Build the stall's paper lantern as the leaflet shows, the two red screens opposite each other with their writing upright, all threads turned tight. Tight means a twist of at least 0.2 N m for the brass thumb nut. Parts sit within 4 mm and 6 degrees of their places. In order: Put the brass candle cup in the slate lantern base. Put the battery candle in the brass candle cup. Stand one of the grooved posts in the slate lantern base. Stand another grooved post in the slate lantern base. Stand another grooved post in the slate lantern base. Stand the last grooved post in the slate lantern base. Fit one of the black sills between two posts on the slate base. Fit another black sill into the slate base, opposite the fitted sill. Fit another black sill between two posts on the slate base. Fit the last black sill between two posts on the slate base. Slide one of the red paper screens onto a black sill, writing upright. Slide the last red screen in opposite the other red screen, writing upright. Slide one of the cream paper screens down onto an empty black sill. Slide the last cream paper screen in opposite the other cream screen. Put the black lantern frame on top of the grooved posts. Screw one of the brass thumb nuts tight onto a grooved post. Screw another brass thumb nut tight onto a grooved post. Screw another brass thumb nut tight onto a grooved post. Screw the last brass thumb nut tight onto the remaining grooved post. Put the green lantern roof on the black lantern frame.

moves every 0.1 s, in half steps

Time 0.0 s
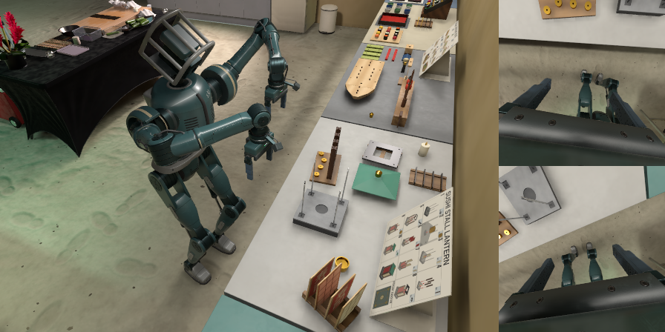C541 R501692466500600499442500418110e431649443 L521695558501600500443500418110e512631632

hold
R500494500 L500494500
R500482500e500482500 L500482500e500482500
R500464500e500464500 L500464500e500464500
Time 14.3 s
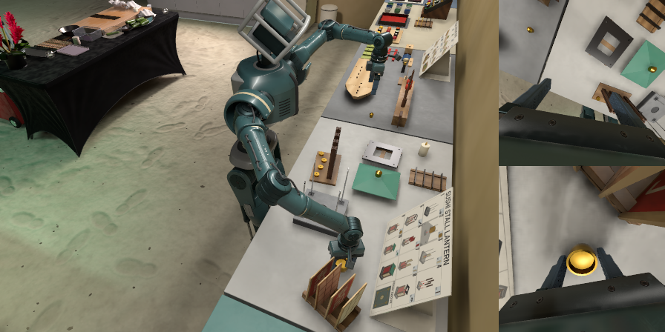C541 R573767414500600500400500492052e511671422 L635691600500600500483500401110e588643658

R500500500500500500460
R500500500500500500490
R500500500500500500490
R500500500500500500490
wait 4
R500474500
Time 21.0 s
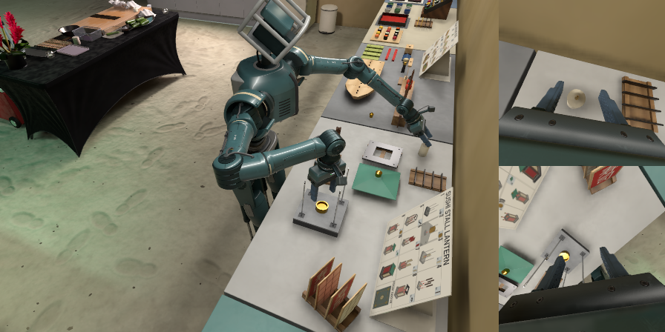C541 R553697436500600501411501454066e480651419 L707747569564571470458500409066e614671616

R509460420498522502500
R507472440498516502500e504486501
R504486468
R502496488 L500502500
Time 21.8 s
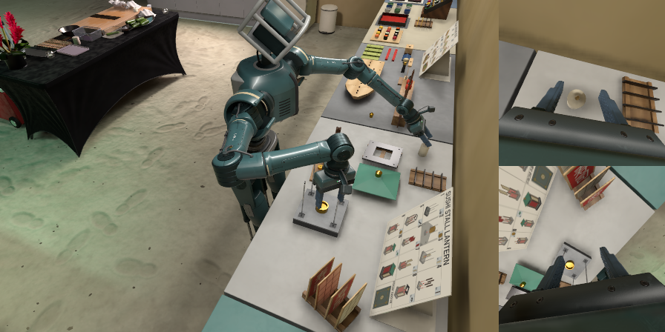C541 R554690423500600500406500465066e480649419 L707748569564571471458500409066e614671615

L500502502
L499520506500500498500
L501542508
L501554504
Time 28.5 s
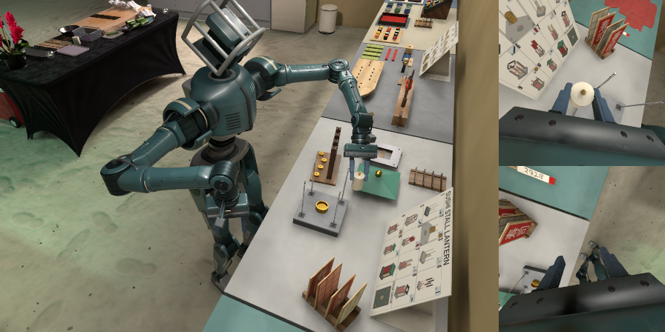C541 R478690398500600500400500490066e406648414 L588710468489571430401501517037e587656579

L380484535500538502500e497490528
L388508536502536500500e498502522
L417554529502526500500
L454596516500514502500
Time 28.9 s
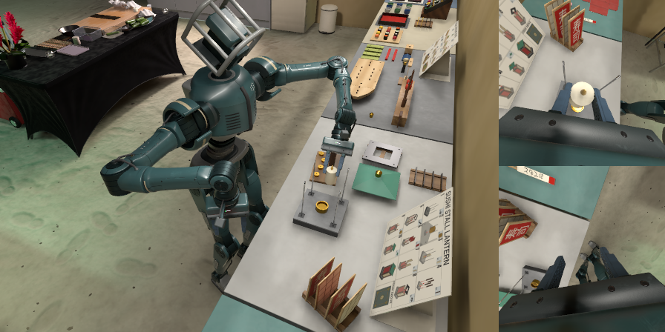C541 R478690398500600500400500490066e406649414 L566712474473571435408501540037e586657583

L480614507500506502500
L496610501e499546484
L500588500e498538479
L502566500e498526487
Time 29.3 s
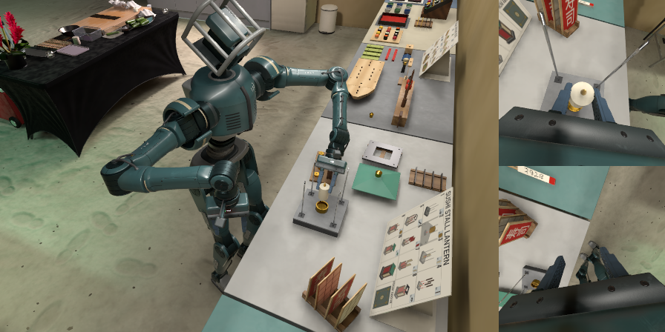C541 R478690398500600500400500490066e406648414 L563734475470571436410500543037e586668580

L502534500e499514496
hold
L500500500
hold
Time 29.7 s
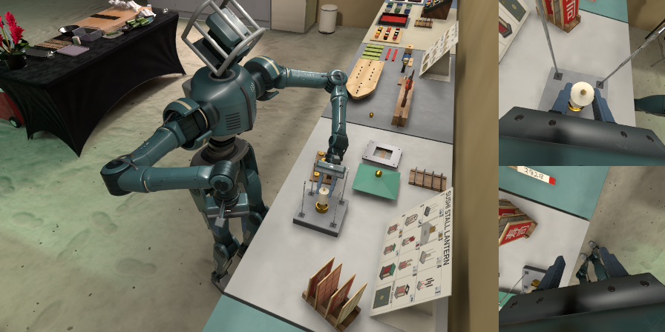C541 R478690398500600500400500490066e406648414 L563739475470571436410501543037e586670579

L500502500
L500512498500500502500
L503524496502500502500
L502526498
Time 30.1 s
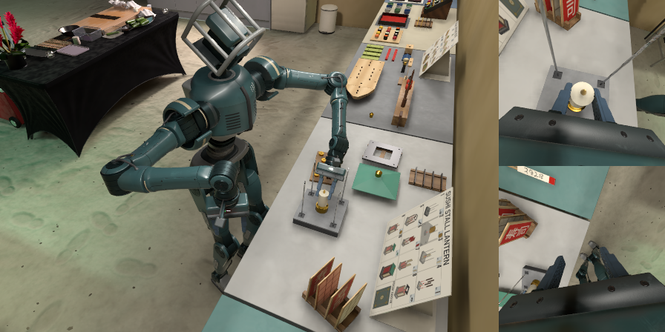C541 R478690398500600500400500490066e406648414 L563742475469571436410500543037e585672578

L502522500
L500518500
L500516500
L500516500
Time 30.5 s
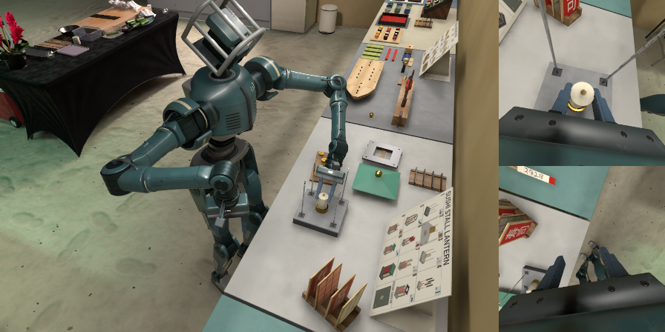C541 R478690398500600500400500490066e406648414 L563746475470571436410500543037e585674577

L500514500
L500508500
hold
hold
L500504500500500500518
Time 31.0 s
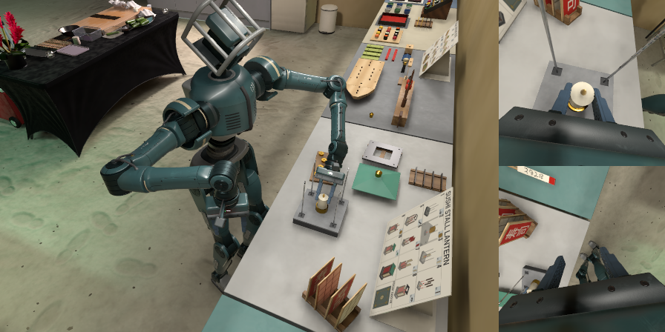C541 R478690398500600500400500490066e406648414 L563747475470571436410500543037e585675577

hold
hold
hold
L500496500
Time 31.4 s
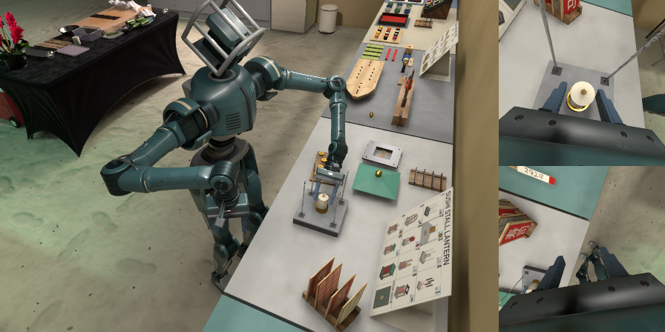C541 R478690398500600500400500490066e406648414 L563748475470571436410500543055e585675577

L500478500
L500456500
L500430502e506460509
L500412502e507448518
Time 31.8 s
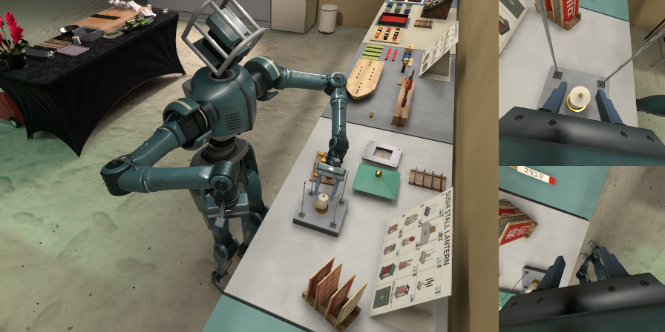C541 R478690398500600500400500490066e406648414 L563739475470571436410500543055e586671579

L500394502e505442517
L500386502502500500500
L502384511504500499500
L507390526511500496500
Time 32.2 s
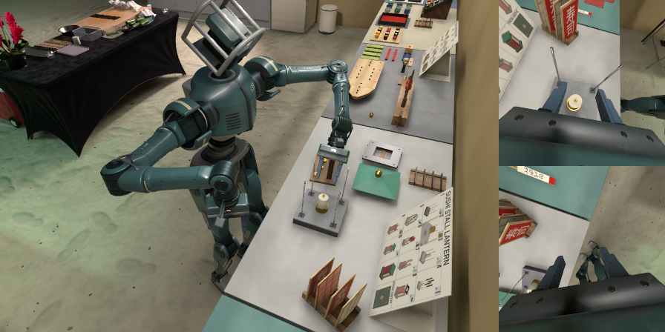C541 R478690398500600500400500490066e406648414 L564718475470571436409500542055e586659583

L519418561524498490500
L531454595537494487493e487448548
L540490615544492482500e484460552
L543514622548494480500e484470542
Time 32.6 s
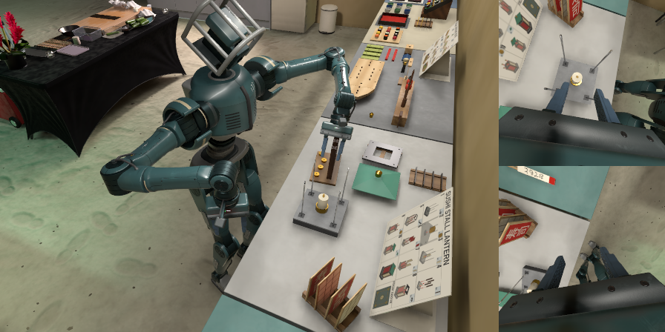C541 R478690398500600500400500490066e406648414 L570704493480587454408499538048e584648593

L544526626550494481500
L544526624550492481500
L541526619548492482500
L537528607544494484500
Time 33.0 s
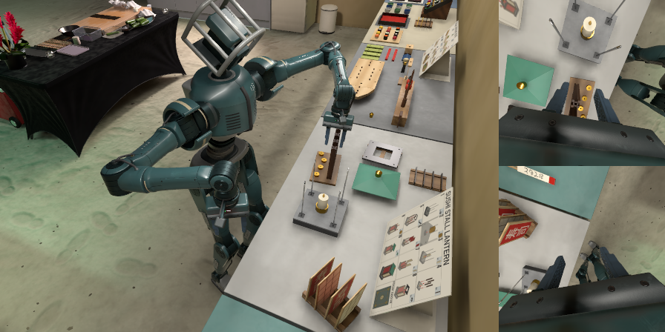C541 R478690398500600500400500490066e406649414 L578708519494599486406499533048e581646601

L525534572528496489500e494498513
L513538537515498495500e499502504
L506526513
L501512504
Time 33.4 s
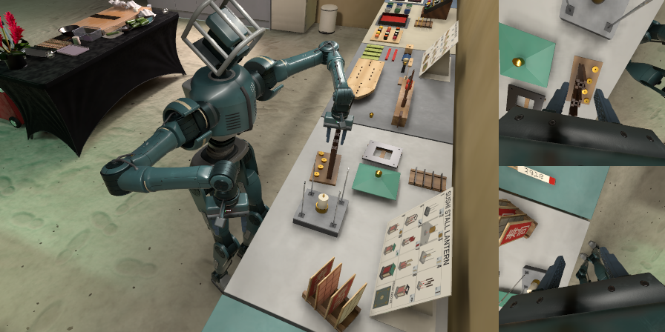C541 R478690398500600500400500490066e406648414 L582715529500600499405500531048e580647603

hold
hold
L502518500502500498500
L504538501
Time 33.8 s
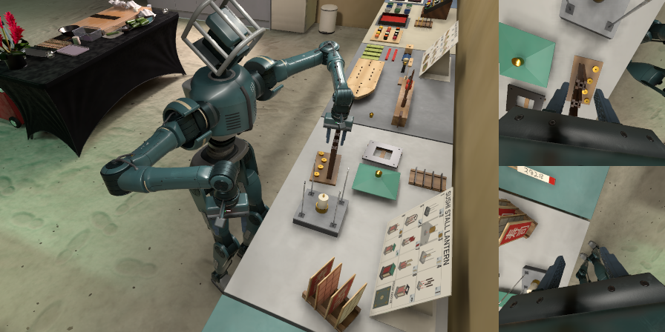C541 R478690398500600500400500490066e406648414 L582716529500600500405500531048e580648603

L502548500
L502548500
L500546500
L500544500498500500500
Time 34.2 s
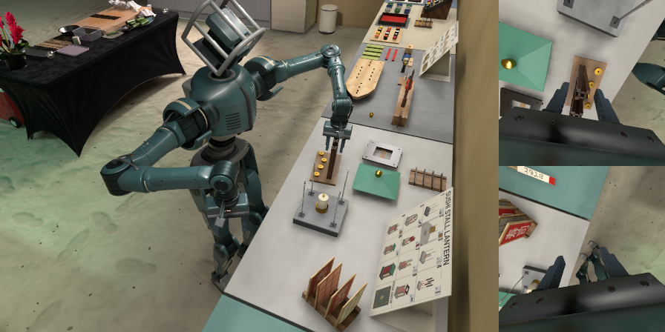C541 R478690398500600500400500490066e406648414 L582726529500600501405500531048e581651601

L500544500
L502540500
L500526500
hold
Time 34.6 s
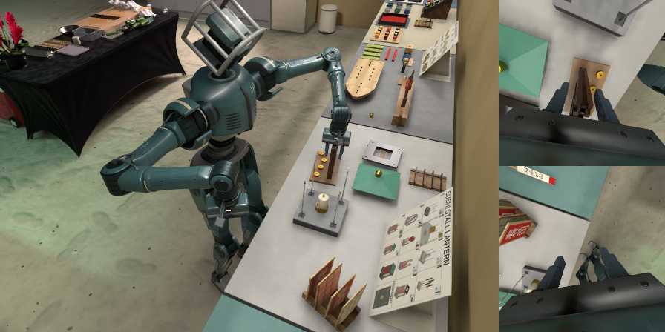C541 R478690398500600500400500490066e406648414 L583734529500600500405500531048e582654600

hold
L500498500500500500460
L500500500500500500460
L500500500500500500460
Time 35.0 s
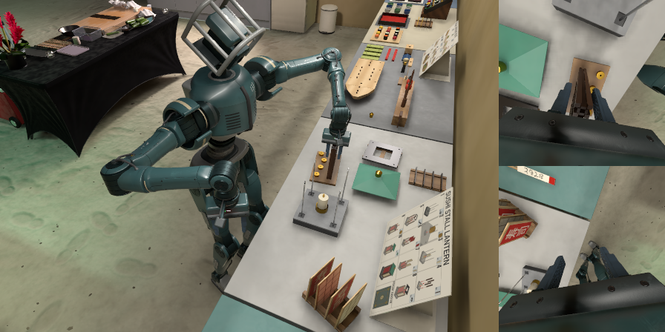C541 R478690398500600500400500490066e406648414 L582734529500600500405500531033e582654600

L500500500500500500466
hold
hold
hold
hold
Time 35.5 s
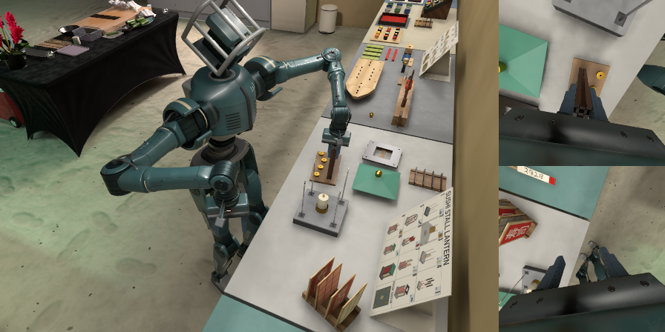C541 R478690398500600500400500490066e406648414 L582735529500600500405500531021e582654600

L500478500
L500454500e495480505
L500436500e494476513
L498424500e492474509
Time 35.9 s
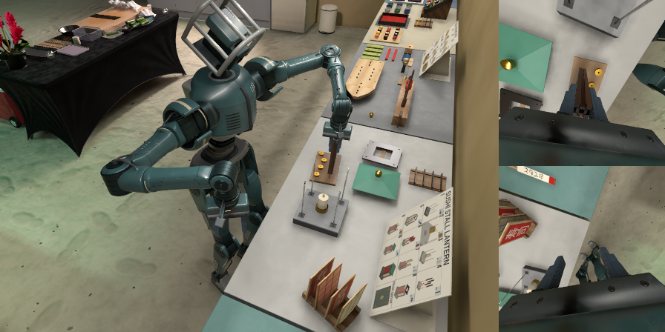C541 R478690398500600500400500490066e406649414 L582724529500600500405500531021e581651601

L493406493
L487390483502502500500
L476386465502504500500
L464392451500504500500
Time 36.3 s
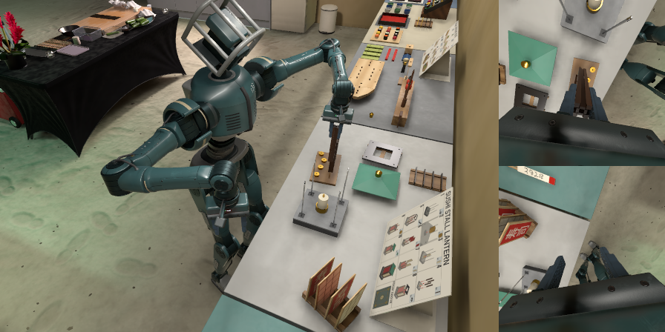C541 R478690398500600500400500490066e406649414 L579702524500600500405500533021e580643600

L459398437500504500500e506440436
L458404429500504500500
L465418414500506500500
L474434400500506500500
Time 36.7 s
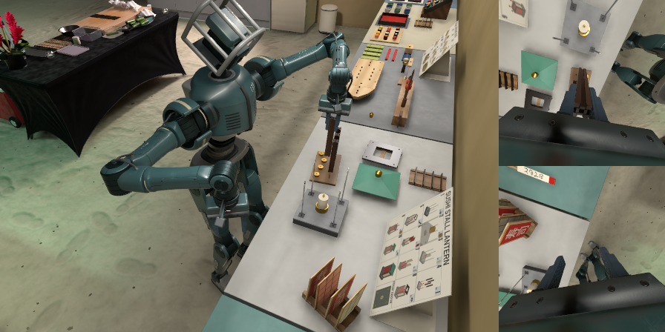C541 R478690398500600500400500490066e406648414 L571682507501600500407500536021e581631584

L487450386500506500500e491460384
L494464377500504500500e482468377
L499478374500504500500e478484378
L503488372498504500500e472496379
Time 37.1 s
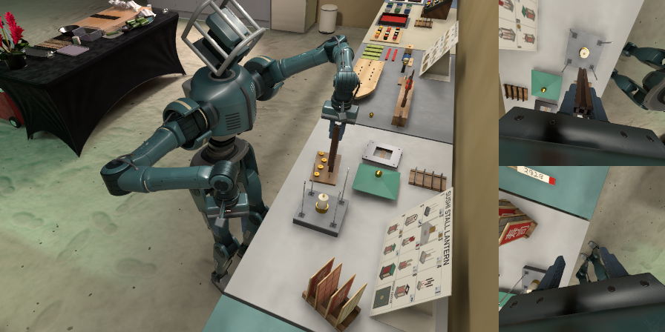C541 R478690398500600500400500490066e406648414 L569676485500600501408500539021e578625558

L509496374498506500500e463506381
L512500380e456514384
L512504403498504500500e459518405
L511506429
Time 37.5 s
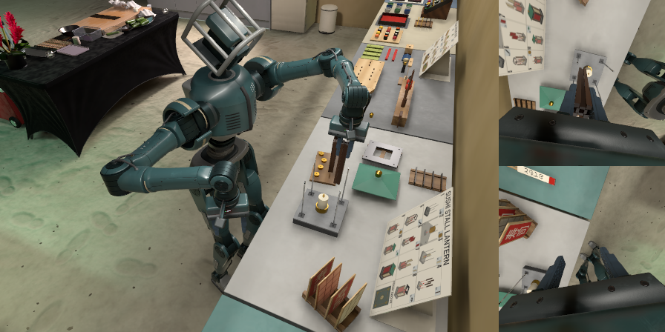C541 R478690398500600500400500490066e406648414 L571675458500600501409499542021e569627534

L509504463
hold
hold
hold
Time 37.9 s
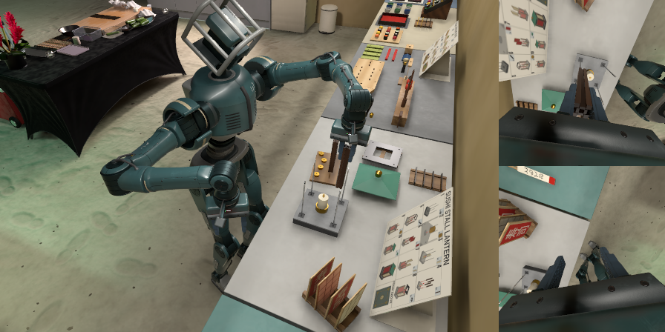C541 R478690398500600500400500490066e406648414 L572675455500600500409500542021e567628530

hold
hold
L502502500
hold
L502500500
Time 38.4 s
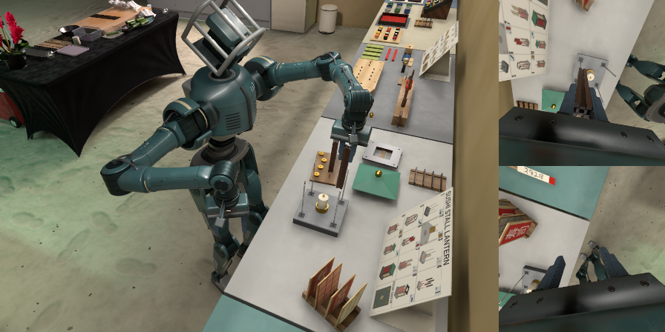C541 R478690398500600500400500490066e406648414 L572676456500600500409500542021e567628530

hold
hold
L505512497
L507524493
L505526495
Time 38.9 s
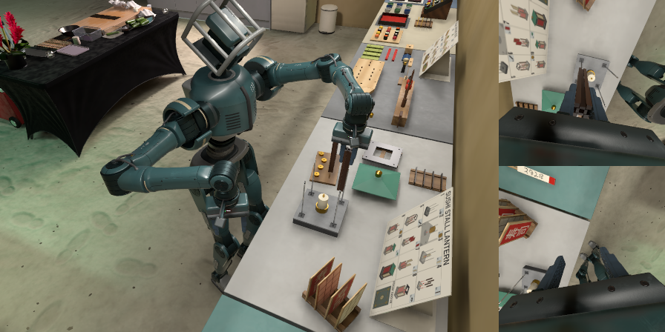C541 R478690398500600500400500490066e406648414 L573679455500600501409500542021e567630529

L502520498
L500516500
L500516500
hold
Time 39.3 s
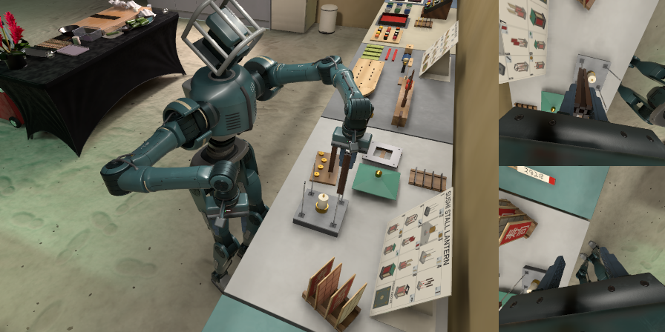C541 R478690398500600500400500490066e406648414 L573682455500600501409500542021e568632529

hold
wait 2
L500500500
L500514500
L500536500
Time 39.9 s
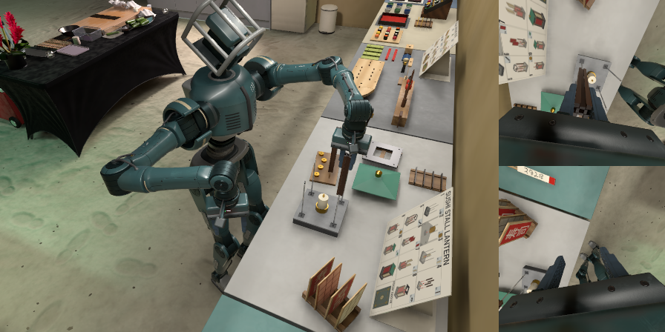C541 R478690398500600500400500490066e406648414 L573685455500600500409500542021e568632529

L500558502e509518504
L502570500498500498500
L502580500
L502584498
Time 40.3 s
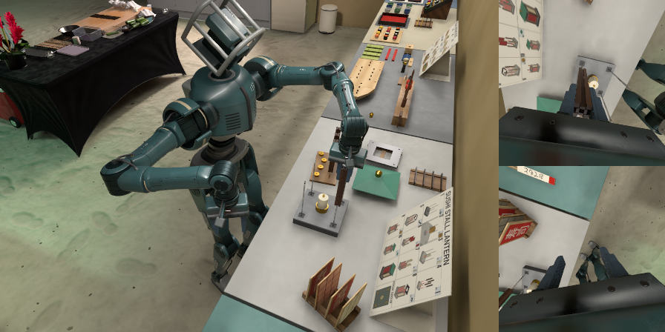C541 R478690398500600500400500490066e406649414 L573700455501600500409501542021e571638530

L502586498
L502584498e505534495
L504584499500498500500
L504584499
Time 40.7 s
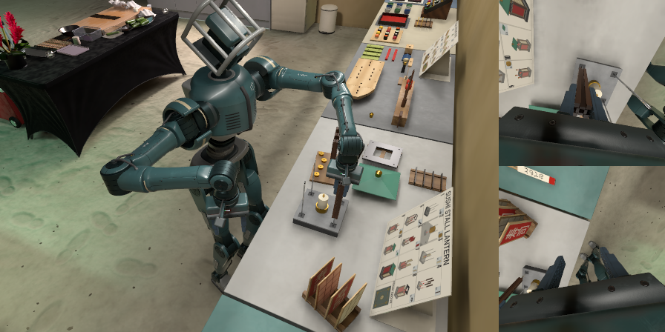C541 R478690398500600500400500490066e406648414 L573715455501600500409500542021e572646528

L504576499
L504558499
L505540497
L504530499
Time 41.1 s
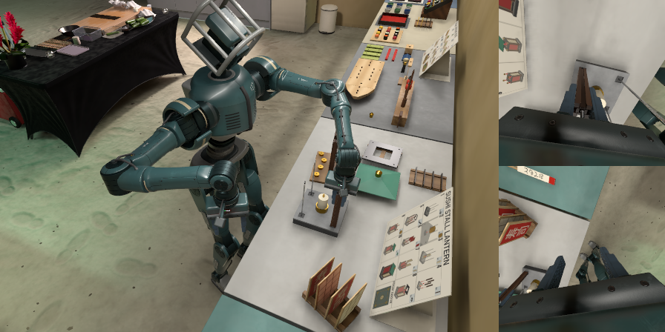C541 R478690398500600500400500490066e406648414 L573729455501600500409501542021e572654527

L504518499
hold
hold
hold
L505500497500500500516
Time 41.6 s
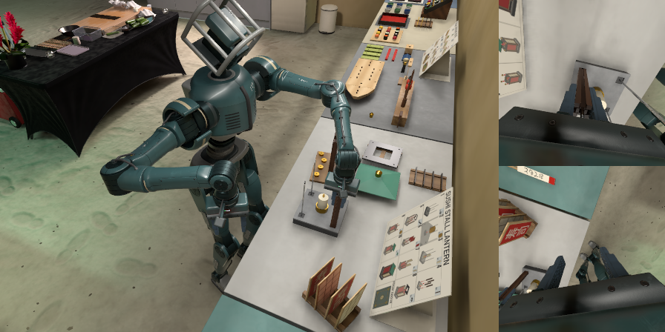C541 R478690398500600500400500490066e406648414 L573730455501600500409501542021e572655527

hold
L504500499
hold
L500494502
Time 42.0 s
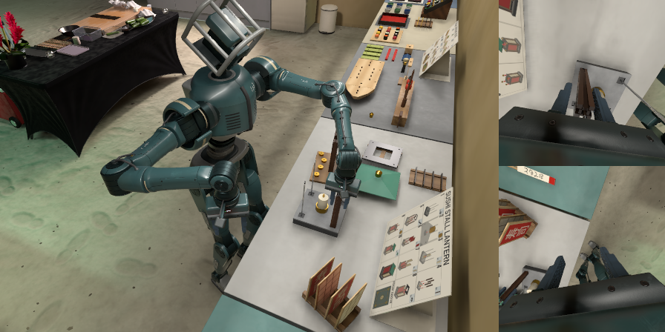C541 R478690398500600500400500490066e406648414 L573730455501600500409501542037e572655527

L500476500e500480502
L500452502
L500426512
L503414529500500500510
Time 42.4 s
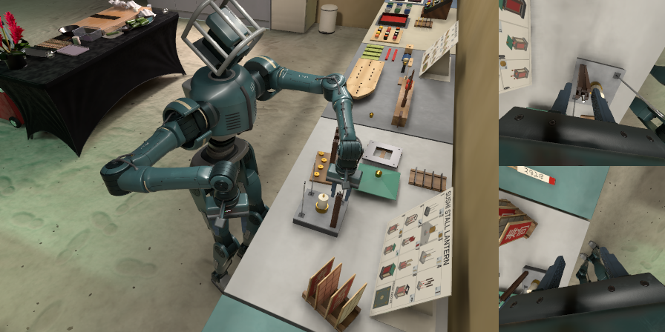C541 R478690398500600500400500490066e406648414 L574719456501600500409501542039e573649529

L510424565500498500500e530446567
L514444598500496500500e539450595
L519458617500496500500e540460615
L518466621502496500500e533472620
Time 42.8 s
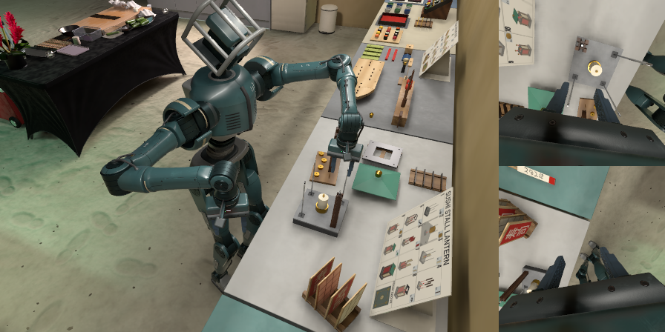C541 R478690398500600500400500490066e406648414 L577707477501600499408502540047e580639548

L519480626502494500500e524484622
L519492626502494502500e516494623
L519506626502496502500
L519514626502496500500
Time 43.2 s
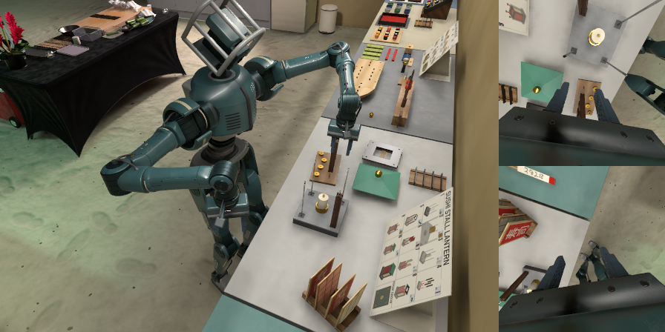C541 R478690398500600500400500490066e406648414 L581705503501600499407501536047e584637574

L519524626502494500500
L520528624
L519532619502496502500e472536619
L518536613500496502500e464536607
